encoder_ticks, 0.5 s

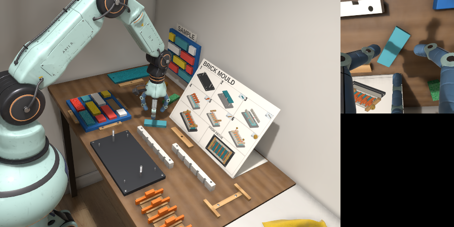R joints -10 39 98 -2 37 -44, 499 95 68, -1 0 -100, 57 82 0, 62, tips 0 -39 146, 34 19 146, -34 20 147. Torso joints 292. Base. Camera -111 -809 844, 50 64 -58, 83 -56 9
1931,2490,3162,2031,2472,1548,62,0,-39,146,34,19,146,-34,20,147,292,0,0,2048

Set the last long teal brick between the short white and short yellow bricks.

1938,2509,3145,2028,2466,1544,62,0,-38,146,34,19,146,-33,19,147,292,0,0,2048
